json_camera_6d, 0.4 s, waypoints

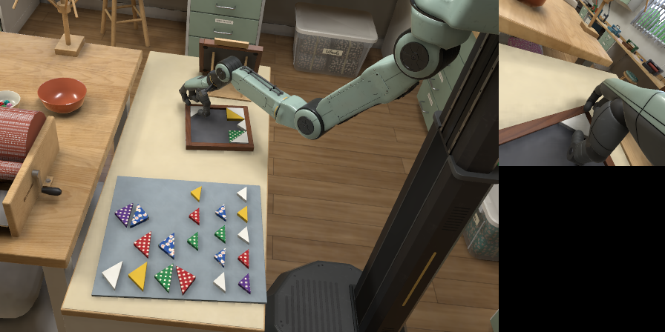R -194 -200 1859, -13 72 68, -71 -55 44, 29, tips 22 23 129, 22 89 130, 8 53 80, -13 50 71. Base. Camera 1169, 13 -72 -68
{"arm": {"position": [-0.194, -0.200, 1.859], "rotation": [-0.693, 0.426, -0.581, -0.709, -0.547, 0.445], "gripper": 0.029, "thumb": [0.022, 0.023, 0.129], "index": [0.022, 0.089, 0.130], "middle": [0.008, 0.053, 0.080], "ring": [-0.013, 0.050, 0.071]}, "base": [0.000, 0.000, 0.000]}

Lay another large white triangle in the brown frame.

{"arm": {"position": [-0.192, -0.210, 1.846], "rotation": [-0.693, 0.426, -0.581, -0.709, -0.547, 0.445], "gripper": 0.028, "thumb": [0.022, 0.024, 0.129], "index": [0.022, 0.089, 0.131], "middle": [0.008, 0.052, 0.084], "ring": [-0.013, 0.049, 0.075]}, "base": [0.000, 0.000, 0.000]}
